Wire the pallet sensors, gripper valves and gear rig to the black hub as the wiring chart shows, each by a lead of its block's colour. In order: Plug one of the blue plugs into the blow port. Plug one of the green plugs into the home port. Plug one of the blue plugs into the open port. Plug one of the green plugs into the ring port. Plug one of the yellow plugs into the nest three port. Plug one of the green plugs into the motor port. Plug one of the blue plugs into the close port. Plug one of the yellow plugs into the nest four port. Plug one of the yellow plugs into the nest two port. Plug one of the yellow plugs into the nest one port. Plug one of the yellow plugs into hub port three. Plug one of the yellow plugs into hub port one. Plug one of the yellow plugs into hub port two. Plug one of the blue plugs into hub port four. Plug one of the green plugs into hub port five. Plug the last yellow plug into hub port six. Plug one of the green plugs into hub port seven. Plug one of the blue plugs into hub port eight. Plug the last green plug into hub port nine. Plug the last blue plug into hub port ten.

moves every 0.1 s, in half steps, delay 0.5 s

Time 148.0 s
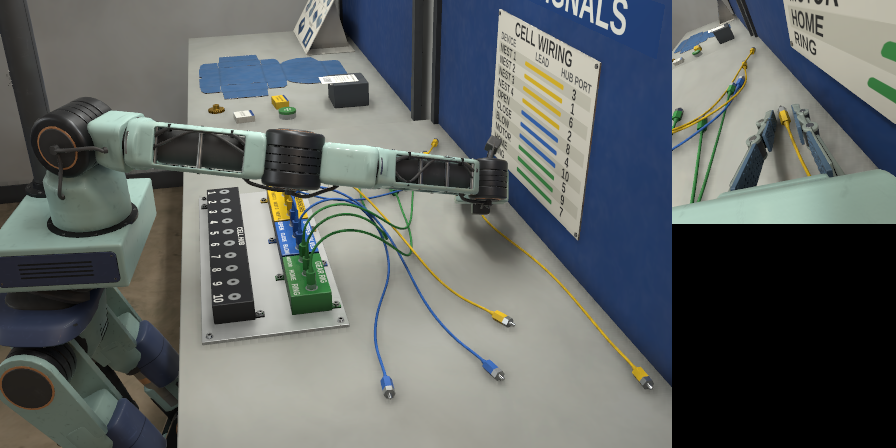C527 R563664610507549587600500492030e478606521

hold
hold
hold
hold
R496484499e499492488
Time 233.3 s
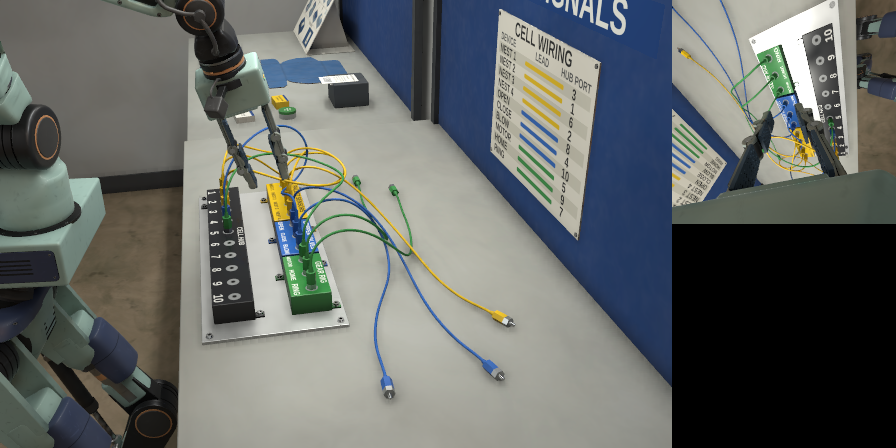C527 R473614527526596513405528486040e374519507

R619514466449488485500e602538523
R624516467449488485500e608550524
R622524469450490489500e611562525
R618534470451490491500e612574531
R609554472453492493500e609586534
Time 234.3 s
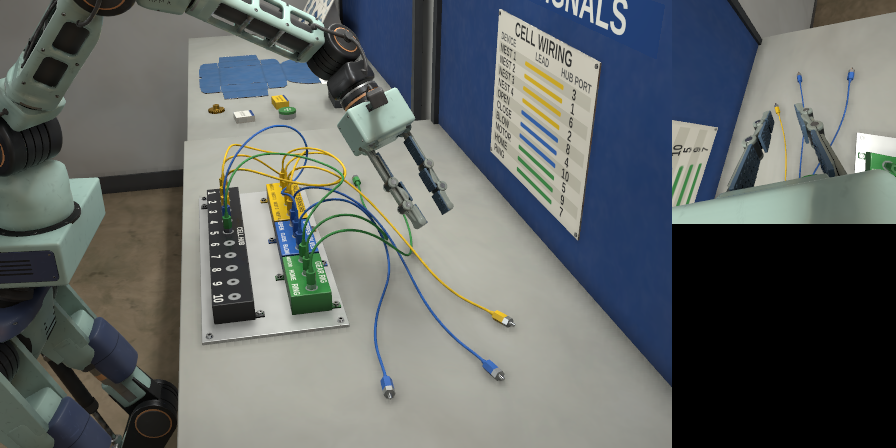C527 R535624509551568448420515442040e427541519

R514538499
R506518501
R502504501500498500500
R500502500
hold
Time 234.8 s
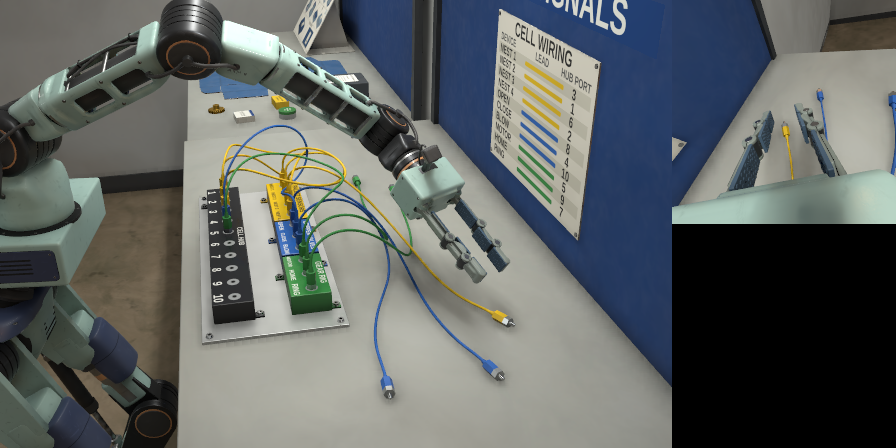C527 R552646505553551432421500439040e445565527

hold
hold
R506522501500500500487
R512542499
R512554497
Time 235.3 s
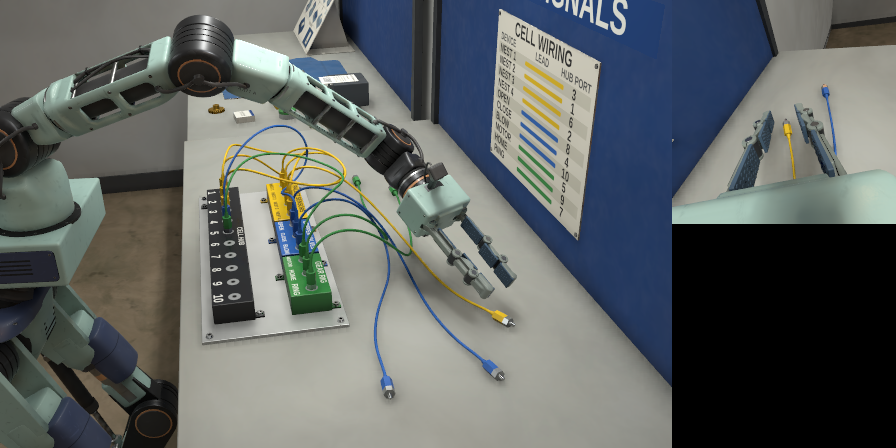C527 R553650504554550432422500438040e446567527

R505550497
R502540500500498500500
R500530502
R500514500
hold
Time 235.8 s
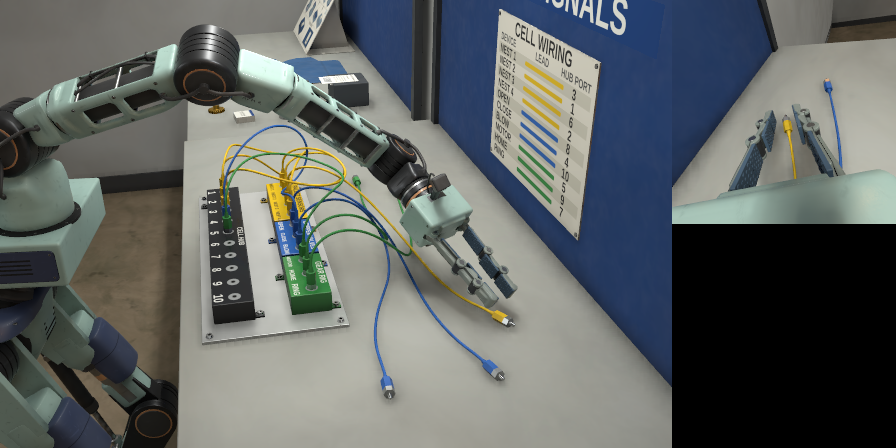C527 R555657504554550432422500438027e449573528

R500508500
R500508500500500502490
R500508500500500502490
R500508500500500502490
R498508499500500502478
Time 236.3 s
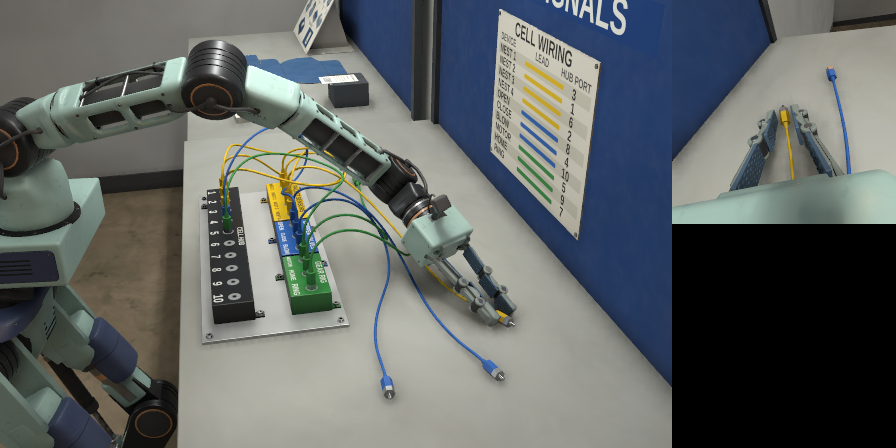C527 R555663504554550432422500437027e450577529

hold
hold
hold
hold
R494486499e496488491
R492464500e489470488
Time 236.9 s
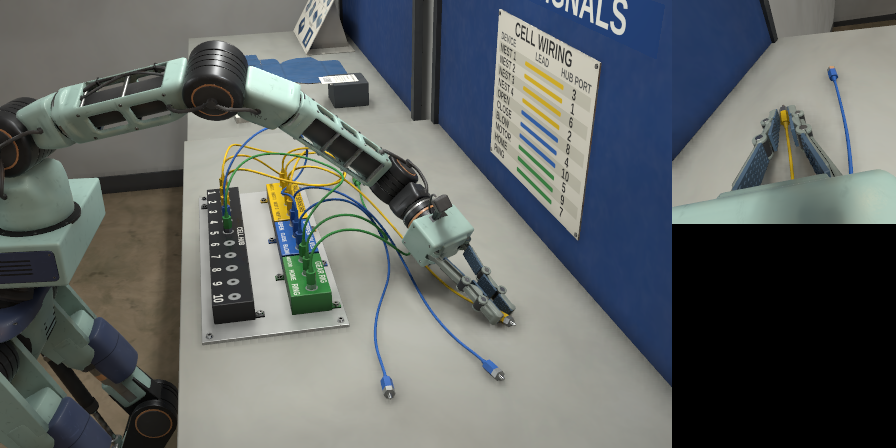C527 R556663504555550433422500437016e450577529

R486430503502500500500e481446488
R478414509506500499500
R464402513515502501500
R455394519525504502500
R449390520531504503500e428402465
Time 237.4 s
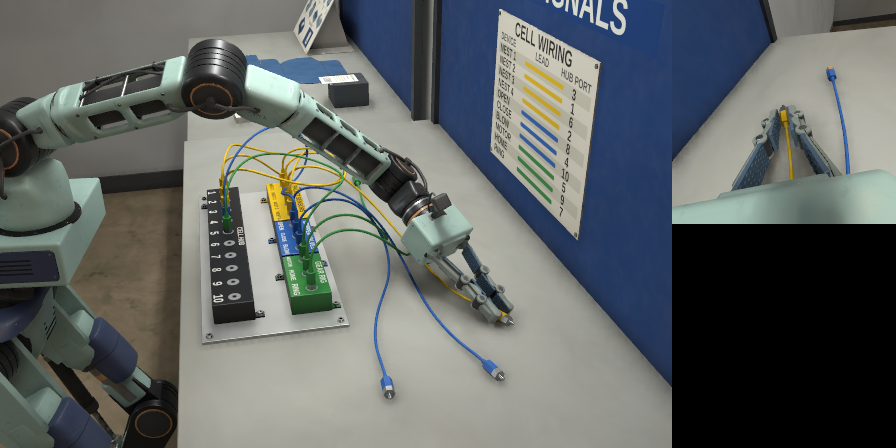C527 R555658504554550433422500437015e449574528

R447392521535504502500e421410461
R443396521538506503500e418420466
R436400525542506504500e415426469
R419420533545508508500e411434470
R402442539547510509500e405440473
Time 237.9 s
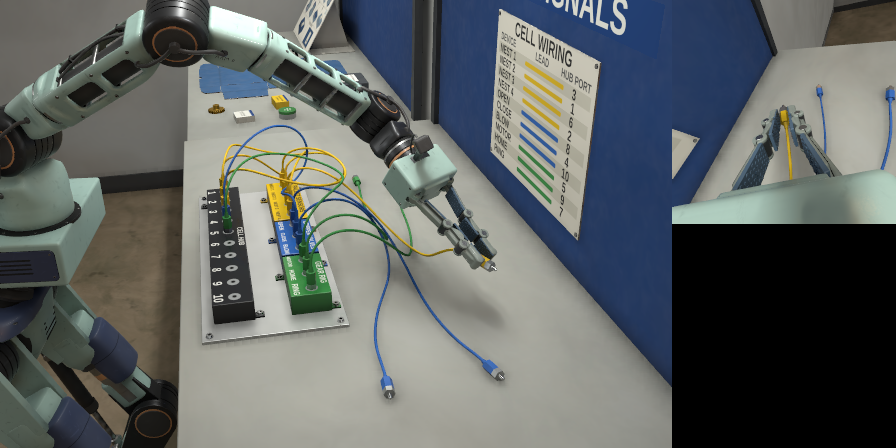C527 R543631509553562443421512439015e435549522

R393468542548512511500e406450477
R385486545550512513500e406458477
R385496545549512515500e412468475
R383500546549514517500e416476476
R381500546548514520500e420484476
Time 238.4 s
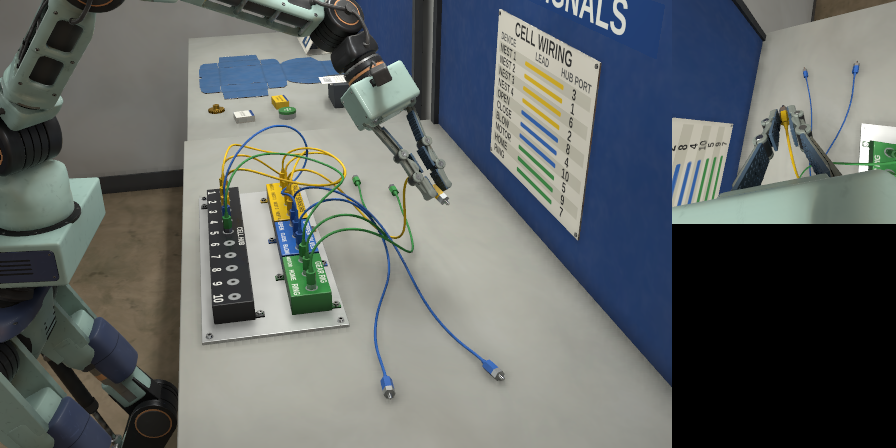C527 R525611516548581465417529451015e411530514

R383500546546514522500
R381500546547514524500
R381500544545514524500
R383498544541512525500
R381498546539512526500
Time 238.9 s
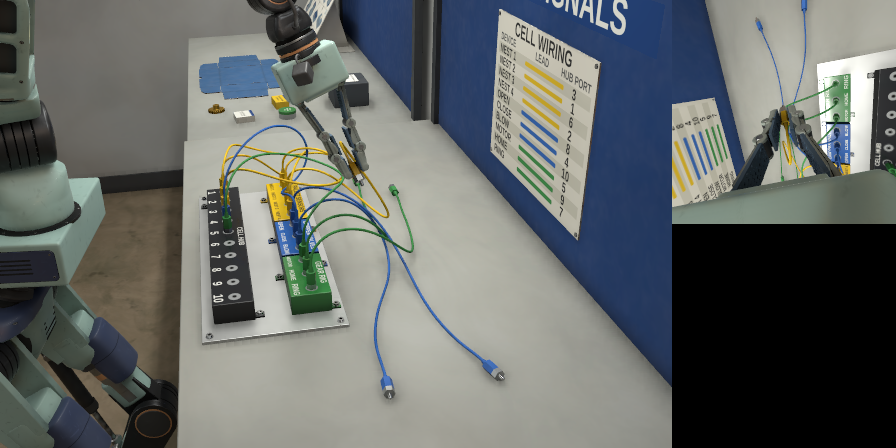C527 R494609528536593499409534476015e387521509

R381502546535510525500
R383510544530508524500
R396534537528506522500
R411562531523506521500
R444588517516504515500
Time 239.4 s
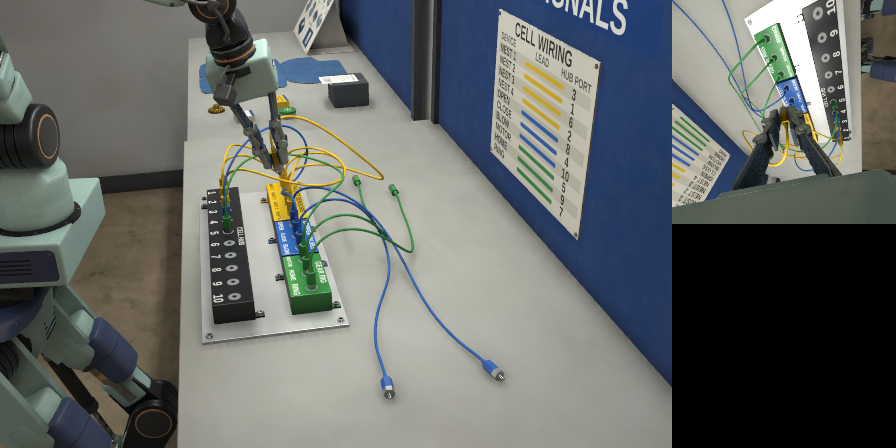C527 R463609540518593531402519499015e366521501

R473608506508502508500e537516473
R499604502
R513588501
R521562501
R523538503
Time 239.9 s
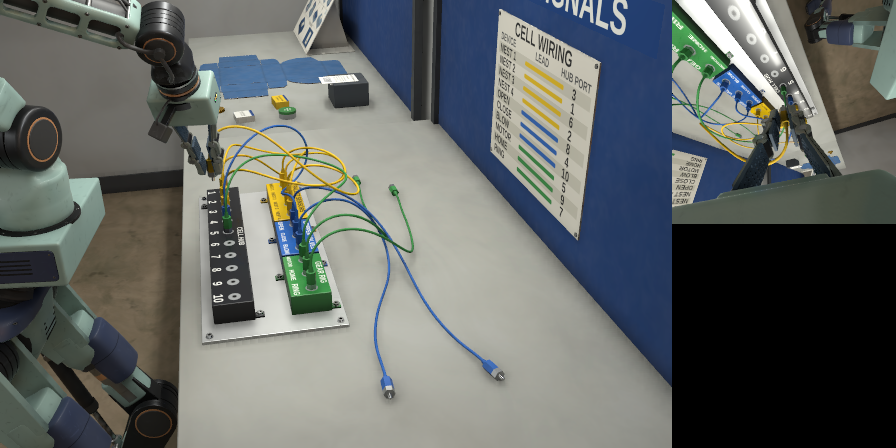C527 R437625549504586551400500508015e357528490

R517518502
R508506500
R502500500
hold
hold
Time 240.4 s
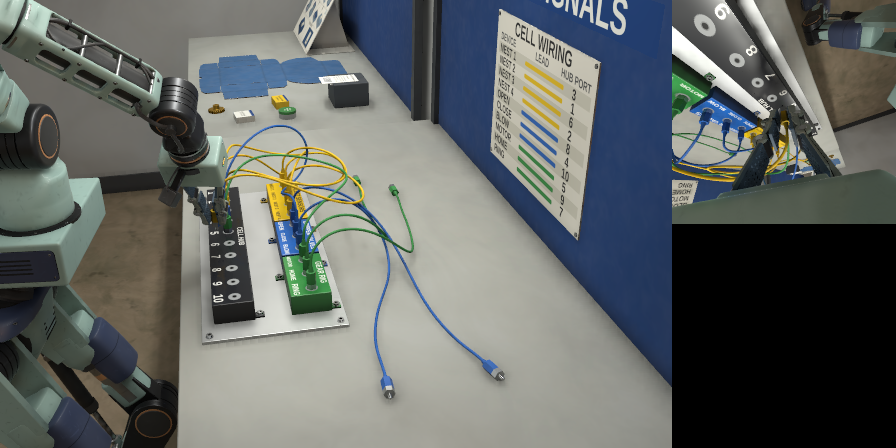C527 R441644549503586551400499508015e372533484

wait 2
R506506501
R513512501501500498500
R513514501
R508512500
R504512499500500498500
R500512500
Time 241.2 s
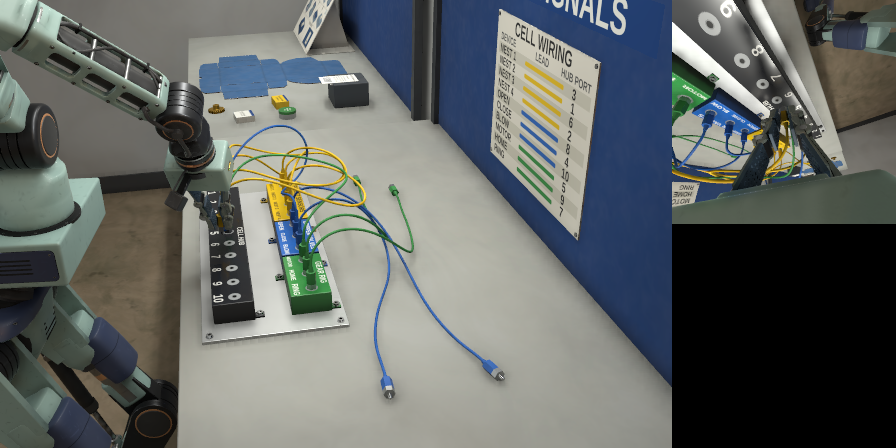C527 R442644549504586551400500508015e374533484

R498514500
R500518500
R500522500
R500524500
R500522500
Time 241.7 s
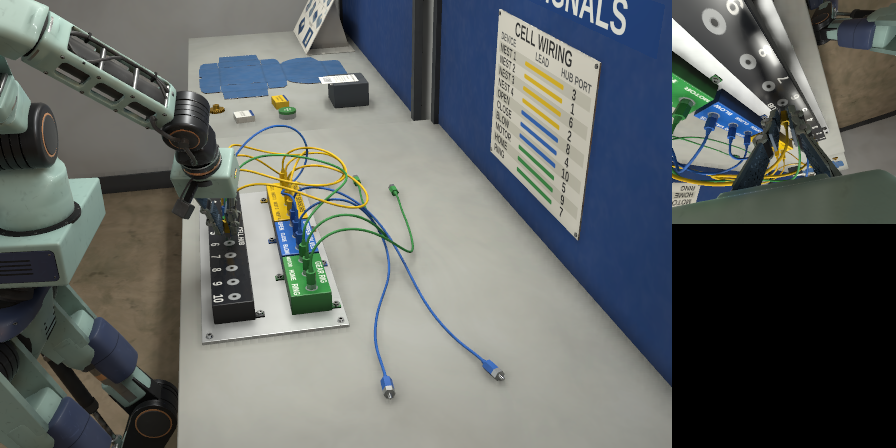C527 R444648549505585552400501508015e377535482

R500512500
R500506500
R500498500
R500496500
hold
